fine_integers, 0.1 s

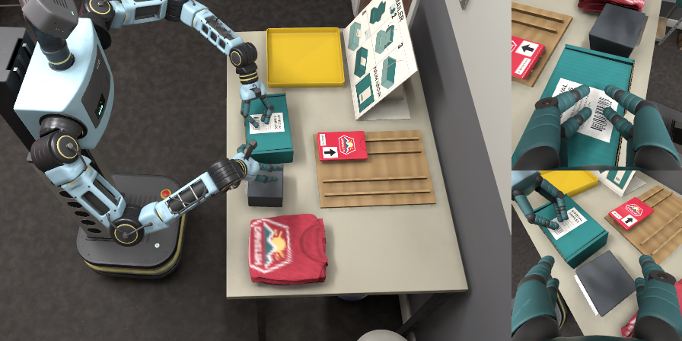R 578 -107 970, 36 59 -72, 85 -52 0, 112, tips 19 -66 131, 19 66 131, -19 66 131, -19 -66 131. L 568 89 906, 26 -58 -77, -91 -40 -1, 19, tips 19 18 131, 19 -17 131, -19 -15 131, -19 18 131. Base. Camera 650 -883 2328, -5 48 -87, 100 7 -2
57751,-10674,96964,-22797,-12818,-9239,11170,1878,-6603,13111,1857,6637,13128,-1857,6644,13133,-1857,-6599,13119,56775,8924,90560,22202,-14504,8069,1935,1869,1827,13109,1857,-1728,13096,-1857,-1500,13085,-1857,1762,13133,0,0,0

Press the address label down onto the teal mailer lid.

57753,-10667,96989,-22793,-12820,-9249,11170,1872,-6572,13168,1857,6587,13158,-1857,6588,13159,-1857,-6568,13144,56668,12527,93221,22750,-13667,8460,7804,1869,5237,13113,1857,-5185,13099,-1857,-5395,13094,-1857,5212,13136,0,0,0
